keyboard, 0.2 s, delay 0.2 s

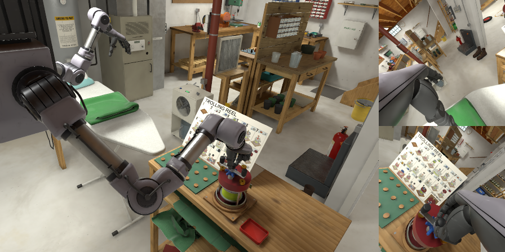R 207 594 741, 0 100 -2, 57 2 82, 19, tips 15 30 123, 22 64 125, 5 64 125, -11 40 62, -27 38 56. L -368 390 1426, 0 100 0, -73 0 -68, 96, tips 15 12 123, 26 -105 124, 5 -106 125, -16 -106 122, -40 -102 103. Base. Camera 805, 4 51 86, 100 -7 0

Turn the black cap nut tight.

R> r1 q7 x10 thumb 1 13 -4 index 0 -6 -2 middle 0 -6 -2 ring 0 0 -3 little 0 1 -2
